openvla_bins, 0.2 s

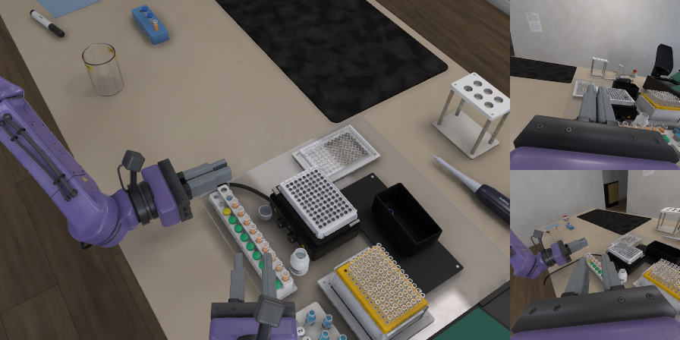R -2 124 649, -1 -61 79, 100 -1 0, 26. L -55 3 839, 90 -36 26, 44 71 -55, 6. Camera 806, -1 -60 -80

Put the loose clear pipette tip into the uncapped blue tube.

128 128 128 128 128 128 70 128 131 132 128 128 128 16
